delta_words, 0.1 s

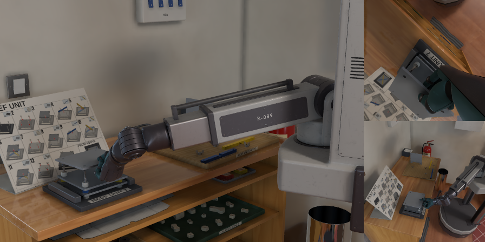R -254 509 1452, -68 0 74, 7 100 6, 0, tips 16 42 121, 24 58 122, 7 56 123, -8 29 71, -16 30 62. Base. Camera 627, 0 25 97, 100 1 0

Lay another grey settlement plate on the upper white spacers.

R down 9 tipaway 0t506538472i496479491m497476484r500500498l501500502 B500500500
